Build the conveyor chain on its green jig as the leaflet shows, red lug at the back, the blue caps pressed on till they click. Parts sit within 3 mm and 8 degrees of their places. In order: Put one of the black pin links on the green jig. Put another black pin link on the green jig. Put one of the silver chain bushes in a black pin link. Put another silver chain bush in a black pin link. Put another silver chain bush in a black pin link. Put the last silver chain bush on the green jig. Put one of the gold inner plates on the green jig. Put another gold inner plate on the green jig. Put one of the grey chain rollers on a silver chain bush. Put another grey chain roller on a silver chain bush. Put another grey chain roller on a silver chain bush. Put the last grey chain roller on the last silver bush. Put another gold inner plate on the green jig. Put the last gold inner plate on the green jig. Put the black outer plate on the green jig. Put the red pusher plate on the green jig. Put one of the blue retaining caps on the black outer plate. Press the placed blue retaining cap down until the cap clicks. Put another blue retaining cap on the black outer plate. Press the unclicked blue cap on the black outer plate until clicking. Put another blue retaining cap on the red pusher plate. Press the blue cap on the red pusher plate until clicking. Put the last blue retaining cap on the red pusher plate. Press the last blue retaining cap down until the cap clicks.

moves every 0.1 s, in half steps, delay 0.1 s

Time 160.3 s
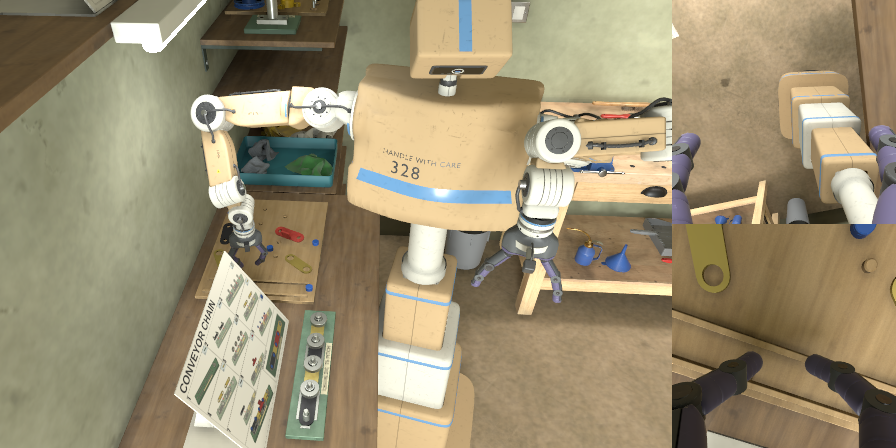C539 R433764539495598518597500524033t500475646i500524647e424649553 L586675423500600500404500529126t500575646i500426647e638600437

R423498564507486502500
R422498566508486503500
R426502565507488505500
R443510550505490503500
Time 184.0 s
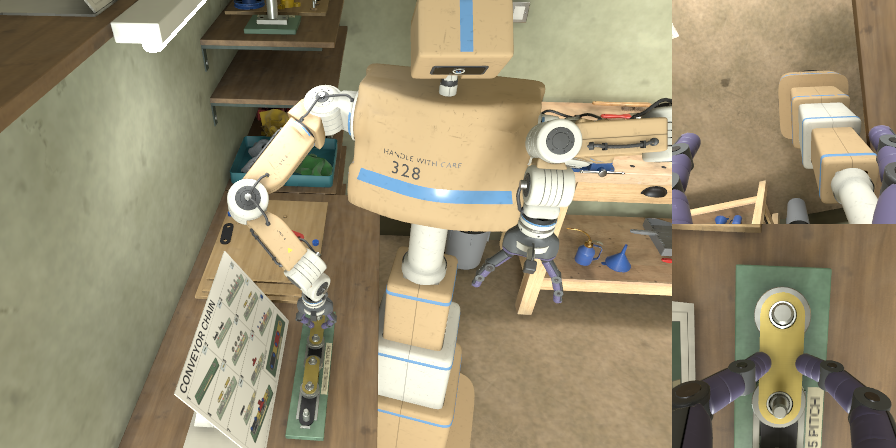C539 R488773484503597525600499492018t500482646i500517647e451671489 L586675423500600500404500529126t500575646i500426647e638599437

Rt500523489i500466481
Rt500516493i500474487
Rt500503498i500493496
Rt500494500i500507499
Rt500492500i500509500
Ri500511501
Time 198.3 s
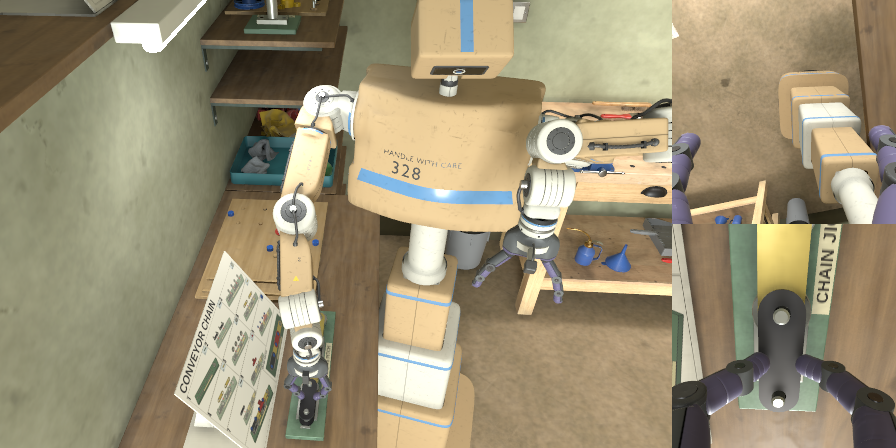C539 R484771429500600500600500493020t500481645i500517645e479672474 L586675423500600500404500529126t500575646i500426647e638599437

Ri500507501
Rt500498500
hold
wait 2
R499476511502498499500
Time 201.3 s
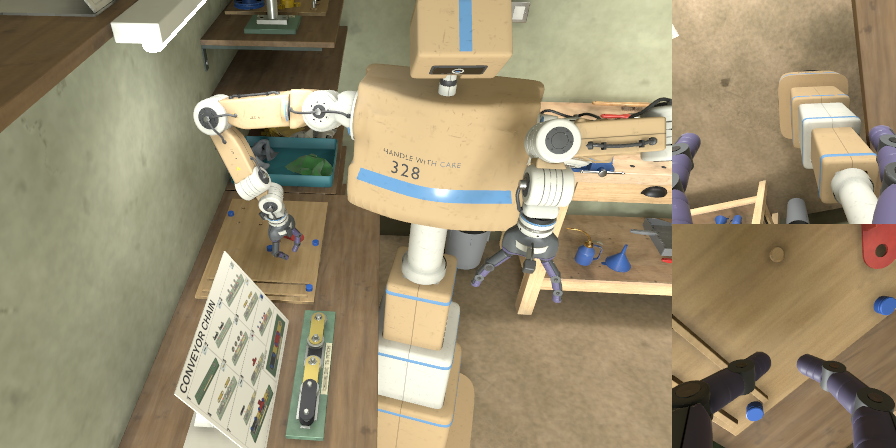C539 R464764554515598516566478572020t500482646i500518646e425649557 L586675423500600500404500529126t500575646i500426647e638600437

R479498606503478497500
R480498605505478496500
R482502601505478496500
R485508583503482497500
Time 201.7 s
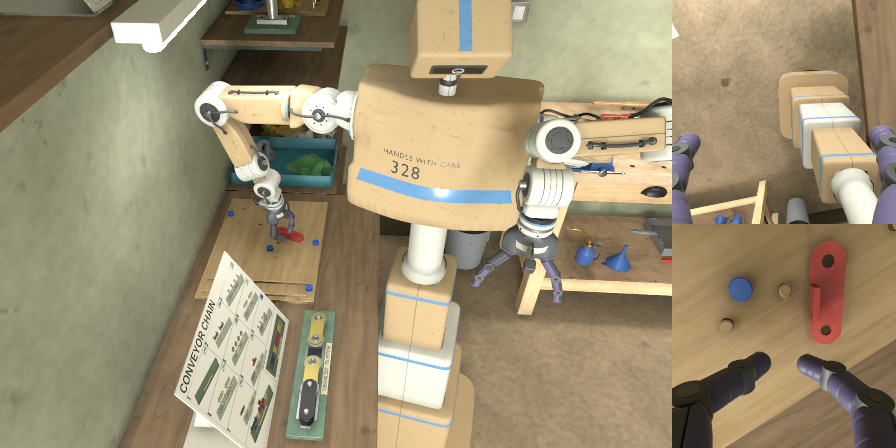C539 R459765577515596522552474581020t500482646i500518646e426645560 L586675423500600500404500529126t500575646i500426647e638600437

R491512556502488499500
R496508532501492502500
hold
R504496502500500500500
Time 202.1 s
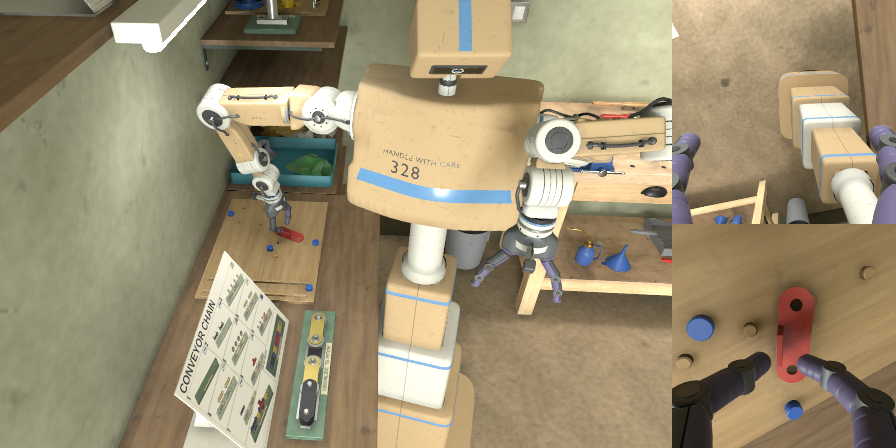C539 R457767585513596523547473584020t500482646i500518646e426648560 L586675423500600500404500529126t500575646i500426647e638600437

hold
R501498502
hold
R503500500
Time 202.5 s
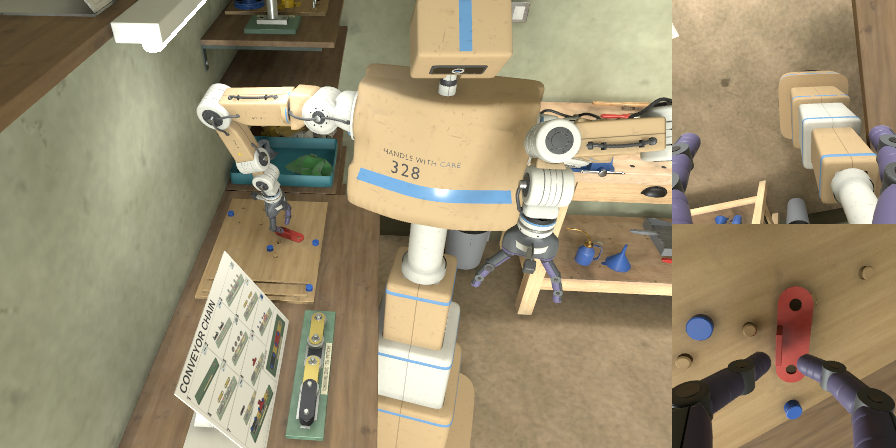C539 R457767585514596523547473584020t500482646i500518646e426648560 L586675423500600500404500529126t500575646i500426647e638600437

R505510503
R505524506501500502500
R507534508
R506538510t500505500i500496500
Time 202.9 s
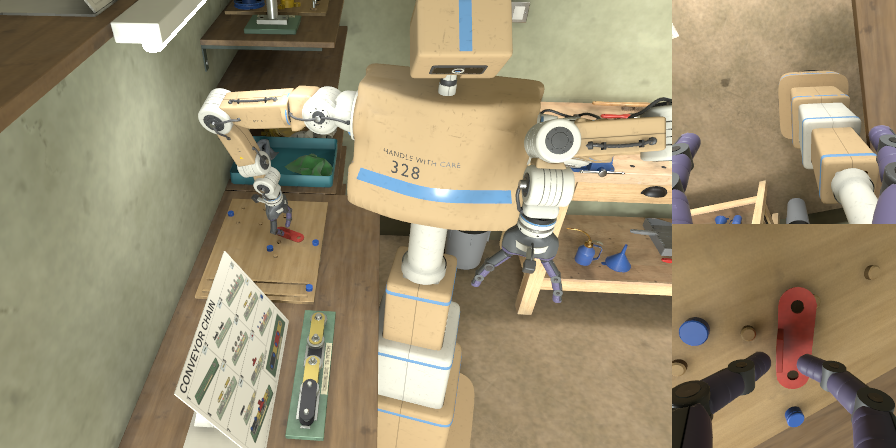C539 R458771585514596524547473584020t500482646i500518646e426651560 L586675423500600500404500529126t500575646i500426647e638600437

R506530510
R505520506t500505500i500496500
R505508503t500505500i500496500
R504500502i500496500
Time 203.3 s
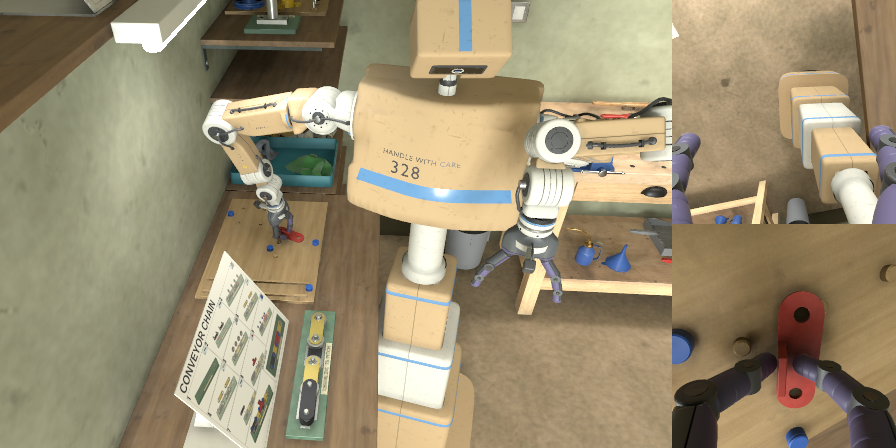C539 R459777587513596524547473584010t500488646i500513646e428659559 L586675423500600500404500529126t500575646i500426647e638600437

Rt500502499i500498499
R501498502t500506497i500492496
Rt500512494i500483492
Rt500519490i500473485
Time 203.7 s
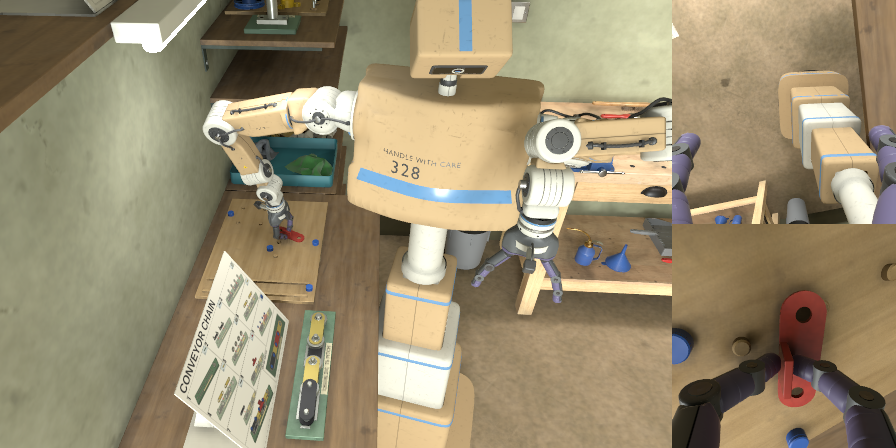C539 R459777587513596524547473584003t500491645i500510645e428659559 L586675423500600500404500529126t500575646i500426647e638600437

Rt500519489i500472483
Rt500520489i500472484
hold
hold
Ri500472483
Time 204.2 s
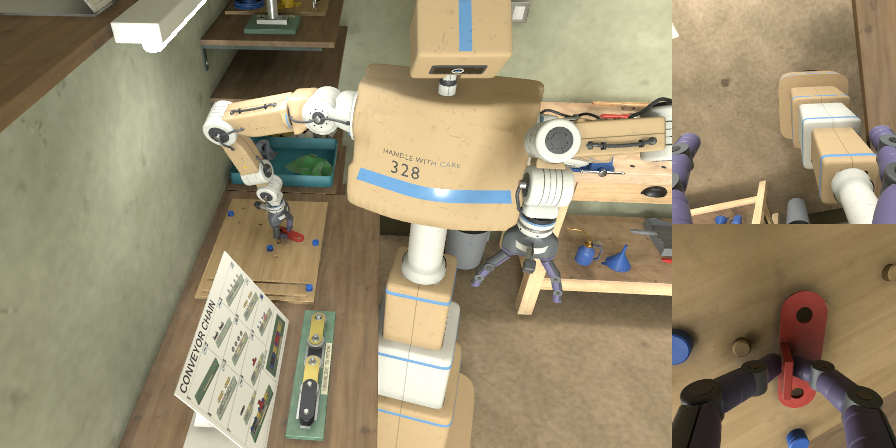C539 R459778587513596524547473584000t500492644i500508645e428659559 L586675423500600500404500529126t500575646i500426647e638600437

hold
R502498499
R503498497
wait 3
R503476500498500501500
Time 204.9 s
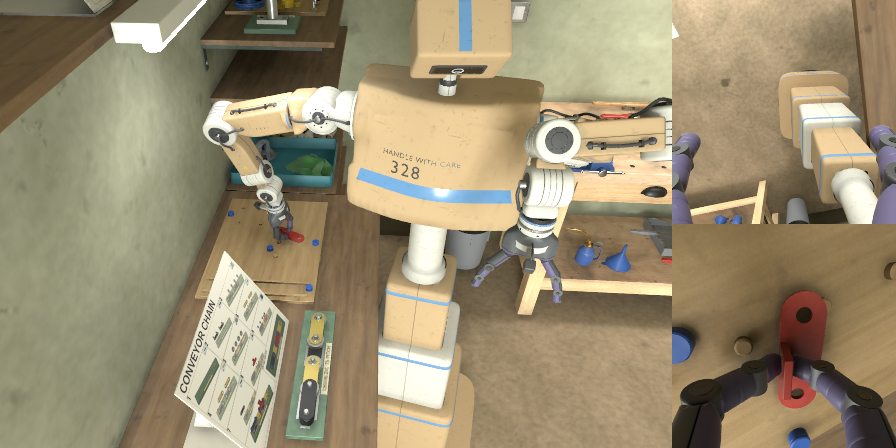C539 R459778586513596524547473584000t500492644i500508645e428659559 L586675423500600500404500529126t500575646i500426647e638600437

R503456497498502501500
R506440476498512501500
R513434448497522503500
R518452423495526504500
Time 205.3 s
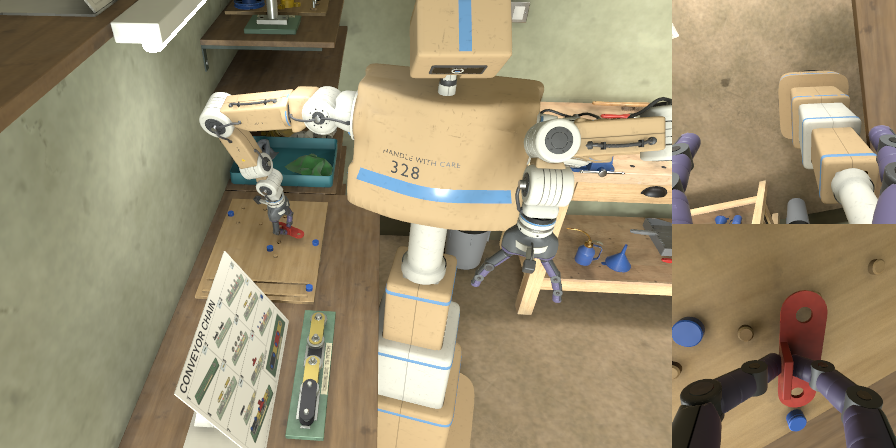C539 R459770584513597523550474582000t500492644i500508645e426651560 L586675423500600500404500529126t500575646i500426647e638600437

R522476406493528504500
R522490398493528504500
R522496398495526504500
R522498401495526504500
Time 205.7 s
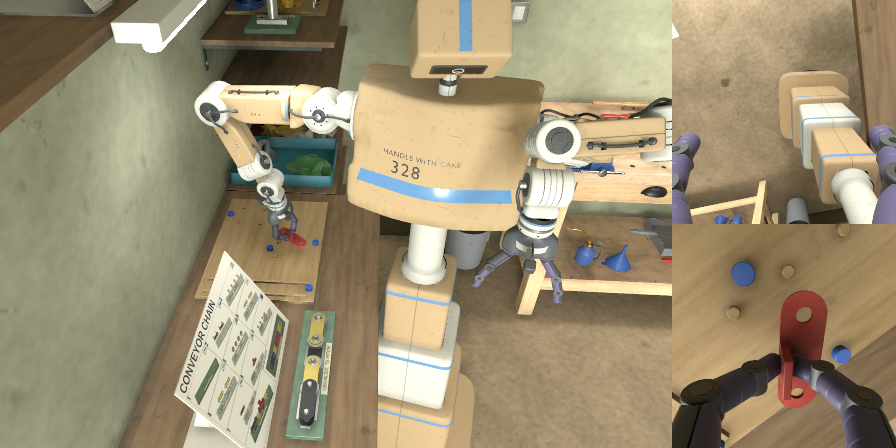C539 R463763562514598515569480570000t500492644i500508645e425646558 L586675423500600500404500529126t500575646i500426647e638600437

R522498398495528504500
R522498398497528505500
R524496400497526505500e499544456
R522496398497526505500e499546445
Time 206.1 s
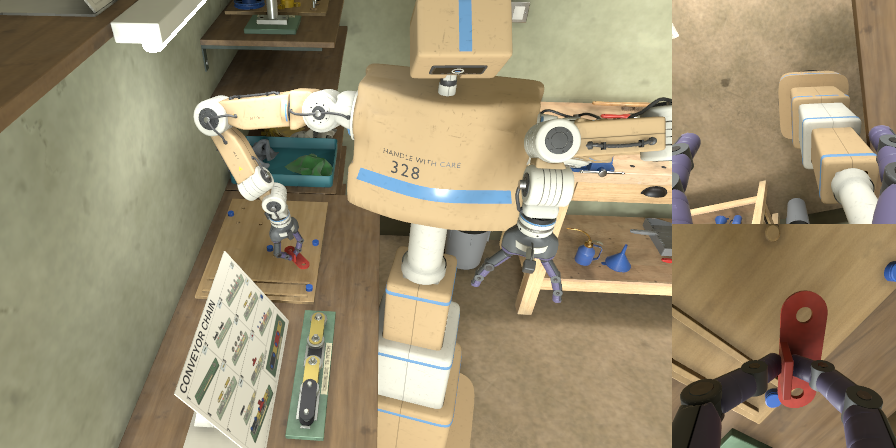C539 R468764539513599509582484555000t500492644i500508645e425655552 L586675423500600500404500529126t500575646i500426647e638600437

R522498398497526505500e504550435
R524498400497528505500
R524496397498528507500
R522496398498528507500
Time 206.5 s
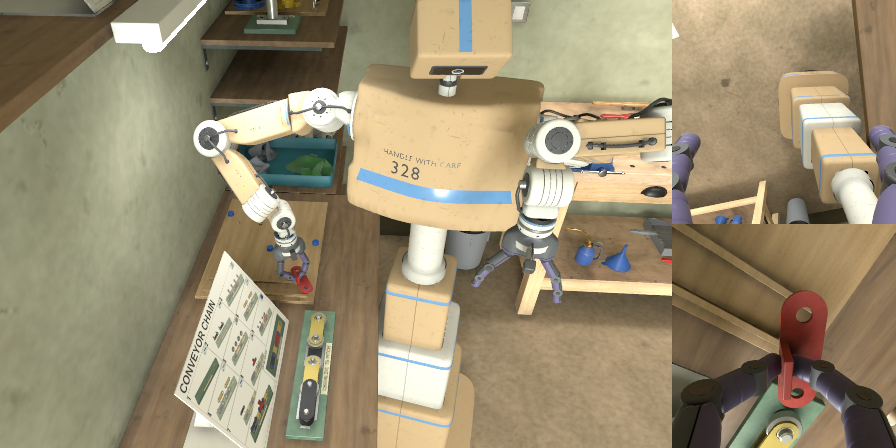C539 R472764519511599505591488540000t500492644i500508645e426663541 L586675423500600500404500529126t500575646i500426647e638600437

R522498398498528507500
R525498398498528507500
R525496401498526507500
R522496404498526507500
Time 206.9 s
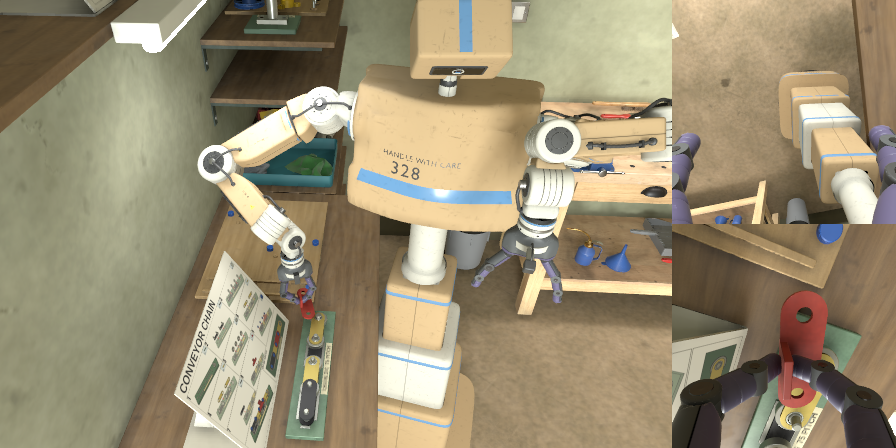C539 R477764494506600501598493518000t500492644i500508645e433673518 L586675423500600500404500529126t500575646i500426647e638600437

R520496411498524507500e540508418
R519498422500520506500e538496422
R516498433500518506500e536494434
R513500448498514504500e530500452
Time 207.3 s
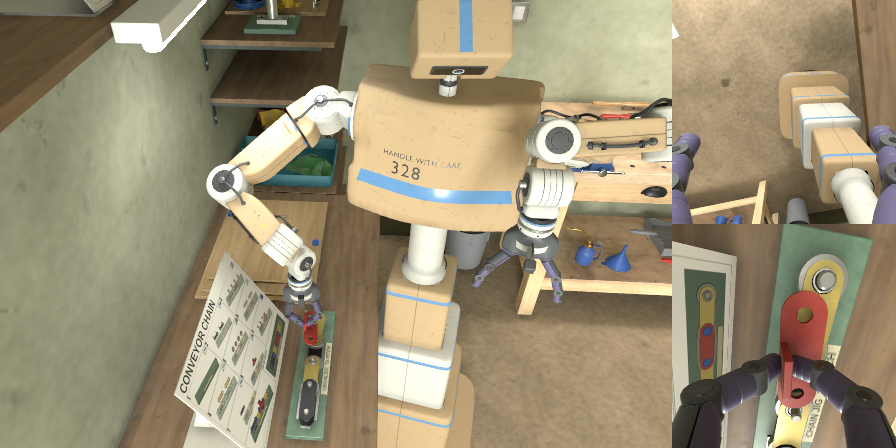C539 R481764475502600501600498501000t500492644i500508645e441673503 L586675423500600500404500529126t500575646i500426647e638599437

R511502461500512503500
R506504473500508503500
R504502486498504501500
R503500495
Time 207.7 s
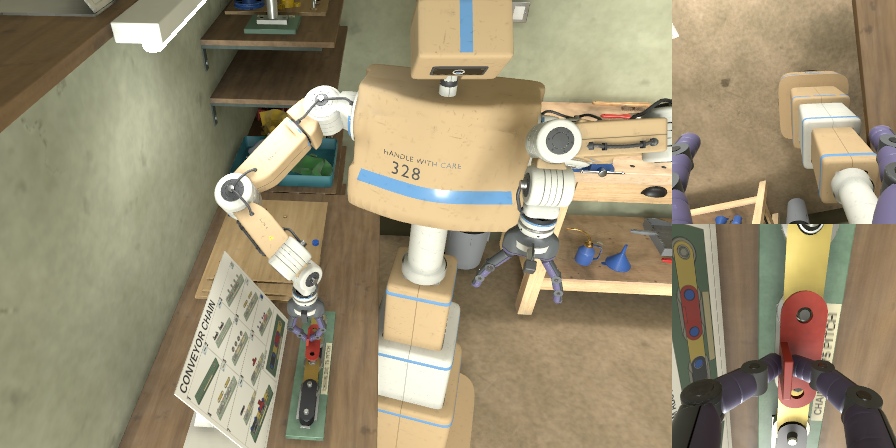C539 R482765467500600501600500493000t500492644i500508645e445674497 L586675423500600500404500529126t500575646i500426647e638600437

hold
hold
R501498504496500495500
R500498506495500491500
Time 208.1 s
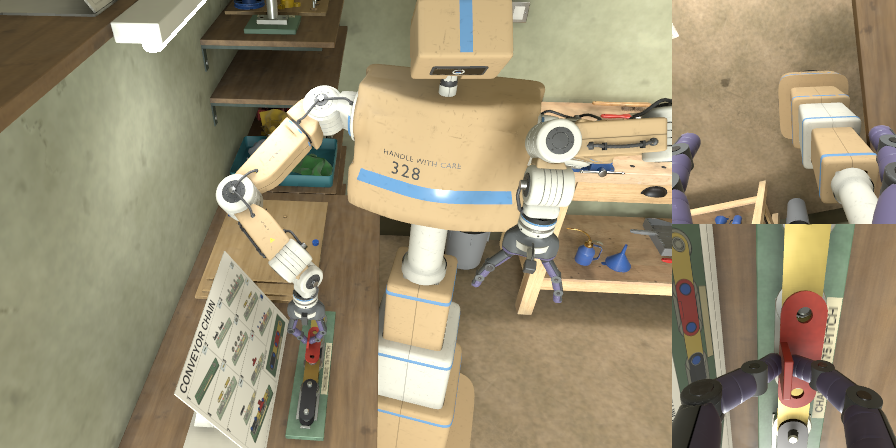C539 R482766466500600500600500493000t500492644i500508645e445674497 L586675423500600500404500529126t500575646i500426647e638600437

R500496506494500490500
R500496506494498490500
R501502504495498494500
R503508503
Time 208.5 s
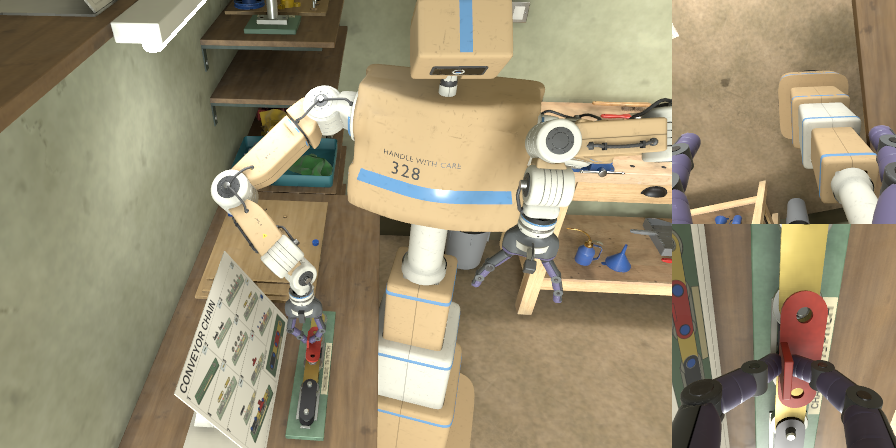C539 R482766467507600496600493494000t500492644i500508645e441674503 L586675423500600500404500529126t500575646i500426647e638600437

R500510503
R501506502
R501506502
R501508502
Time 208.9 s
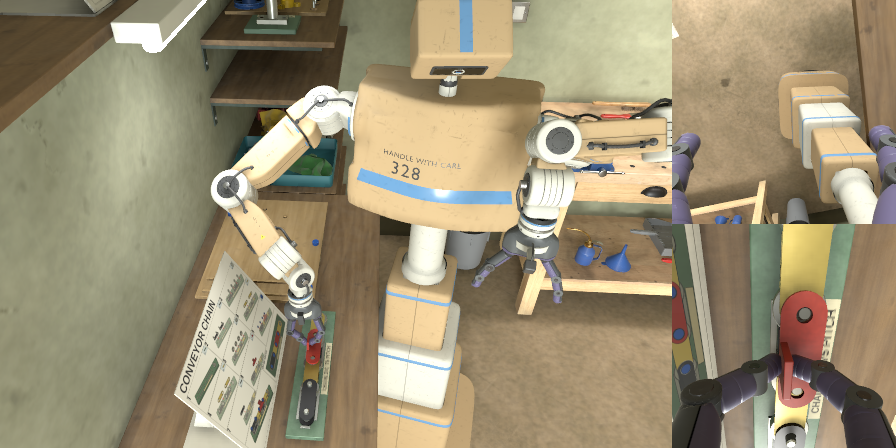C539 R482768467508600495599492494000t500492644i500508645e441676504 L586675423500600500404500529126t500575646i500426647e638600437

R501510502
R503510503
hold
R501498502
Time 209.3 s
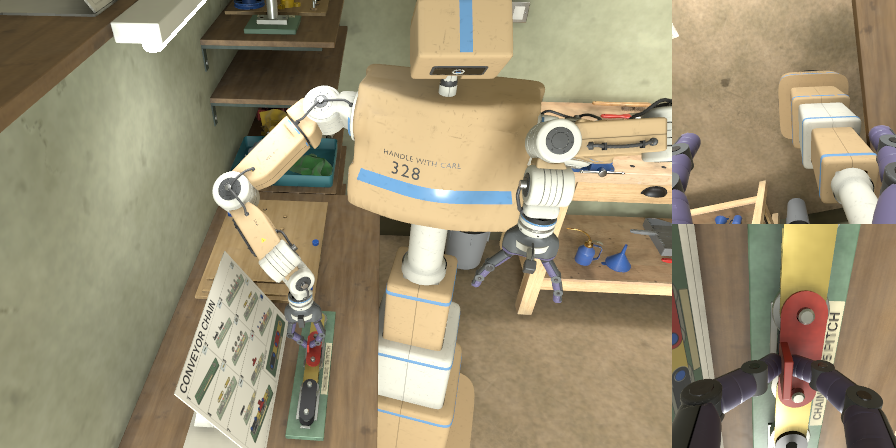C539 R482771467508600495599492494000t500492644i500508645e442677504 L586675423500600500404500529126t500575646i500426647e638600437

hold
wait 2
Rt500515493i500478488
Rt500505498i500492497
Rt500499500i500501500
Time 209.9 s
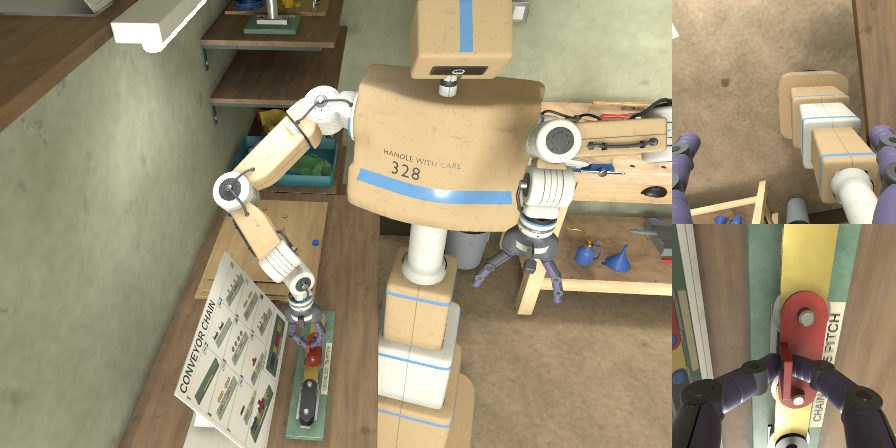C539 R482771467508600495599492494000t500492645i500508645e442677504 L586675423500600500404500529126t500575646i500426647e638600437

Rt500497500i500503500
Rt500497500i500504500
hold
Rt500498500
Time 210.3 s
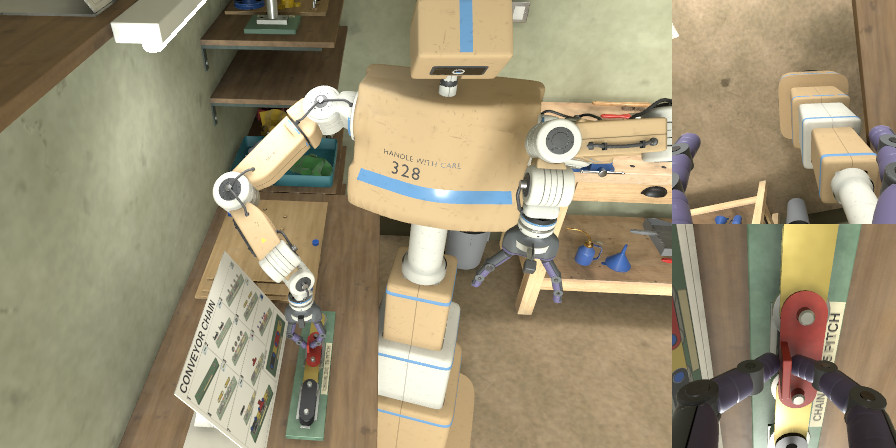C539 R482771467508600495599492494007t500488645i500512645e442677504 L586675423500600500404500529126t500575646i500426647e638600437

Rt500497500i500502501
Rt500496500i500503501
Rt500497501
hold
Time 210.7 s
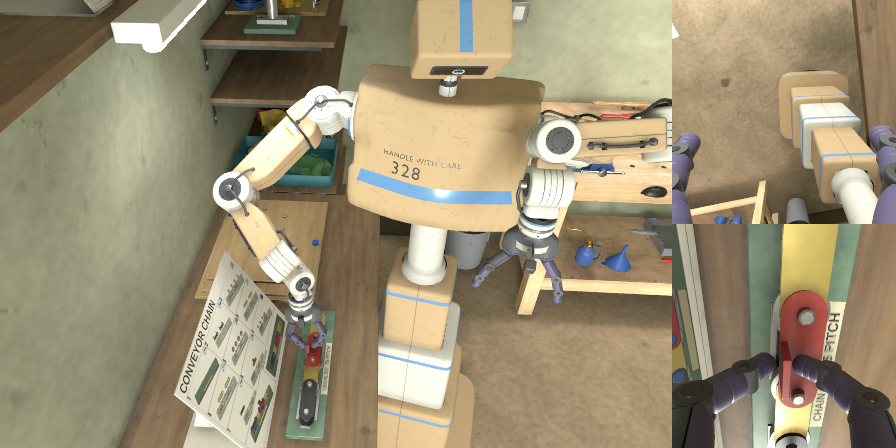C539 R482771467508600495599492494014t500485645i500515646e442677504 L586675423500600500404500529126t500575646i500426647e638600437

hold
R501474502t500499500
R500452506500502500500t500494500i500506501
R488442529500512500500
R479444555498520501500
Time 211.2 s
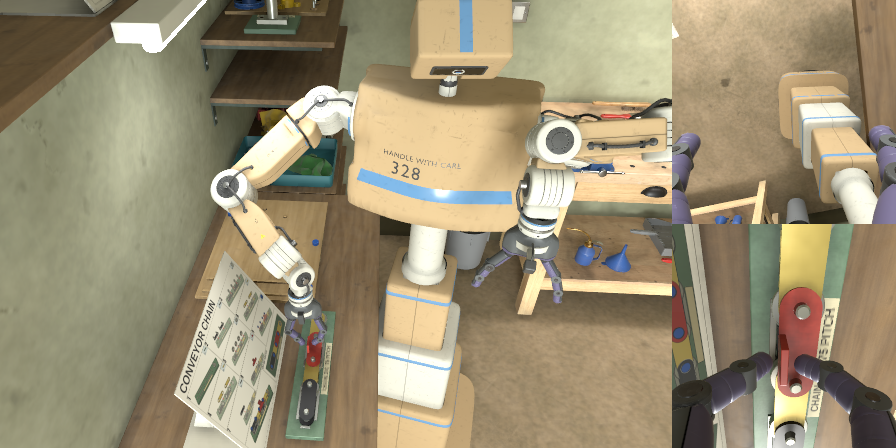C539 R482765468508600494599492492021t500480646i500518646e439673506 L586675423500600500404500529126t500575646i500426647e638600437

R471464579498528501500i500503500
R463486594498532501500
R459496599498534501500
R458498601498534501500
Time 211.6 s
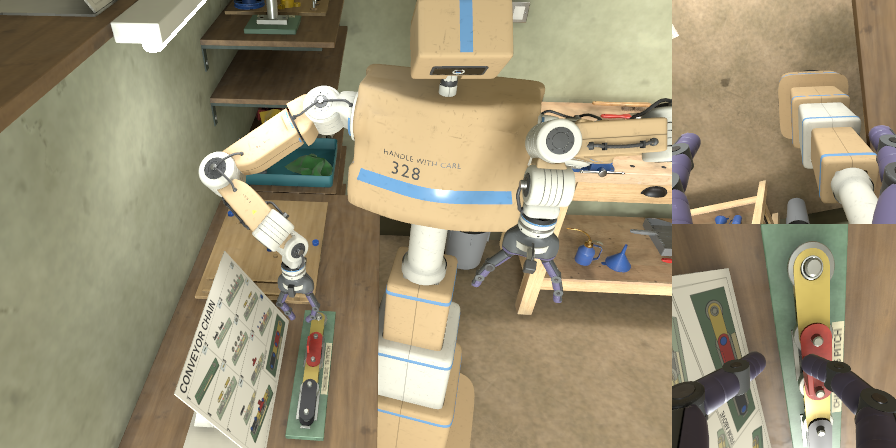C539 R476759482506599492596492474028t500478646i500522647e432670518 L586675423500600500404500529126t500575646i500426647e638600437

R459498599498532501500
R459498599500532503500
R461498598498534504500
R461498598497534503500
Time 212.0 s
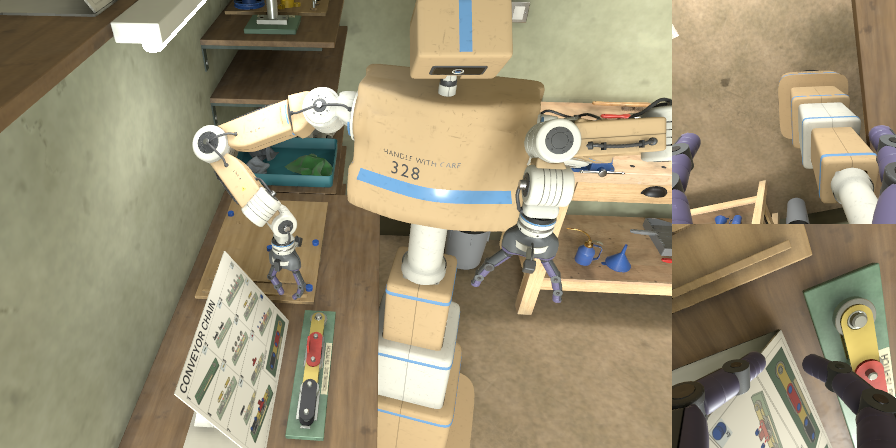C539 R465759506501599490585494448028t500478646i500522647e425659544 L586675423500600500404500529126t500575646i500426647e638600437

R458496598498532501500
R455496598498532501500
R455498595497534503500
R454498593497534503500
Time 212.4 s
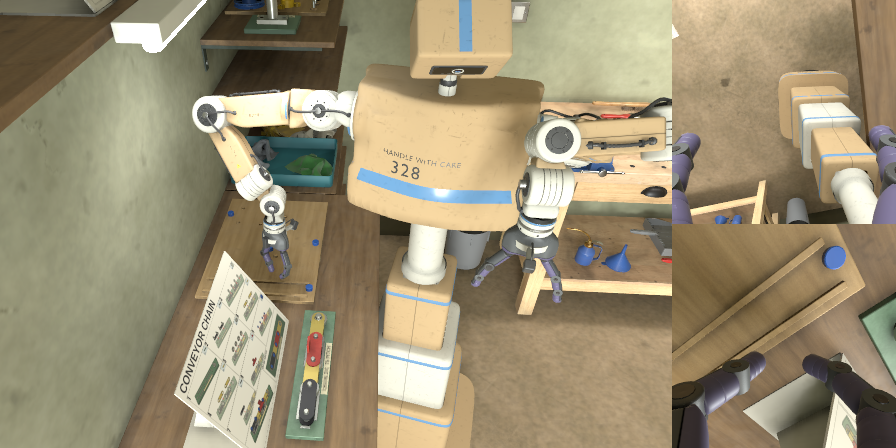C539 R456759525497599490572495431028t500478646i500522647e425648555 L586675423500600500404500529126t500575646i500426647e638600437

R454496593498532504500
R454496593498532504500
R454496593498534504500
R456498592498534504500
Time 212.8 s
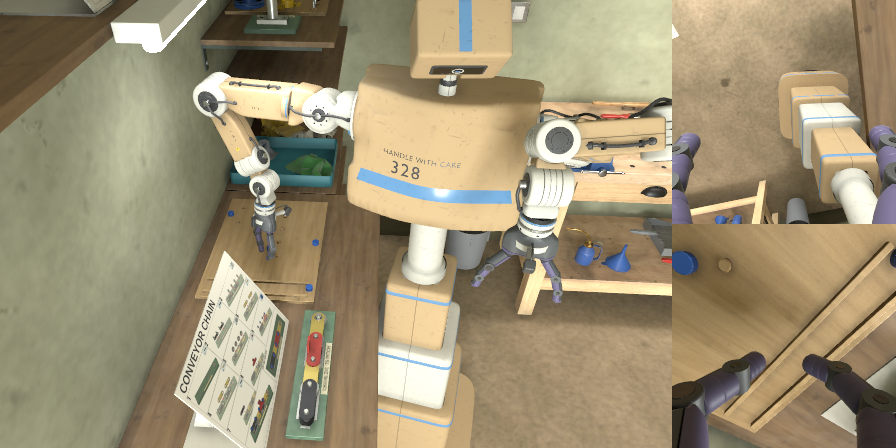C539 R445759546492599491552496415028t500478646i500522647e426638561 L586675423500600500404500529126t500575646i500426647e638600437

R455498595498534504500
R455498595498532504500
R454498596501534504500
R454498593501534504500
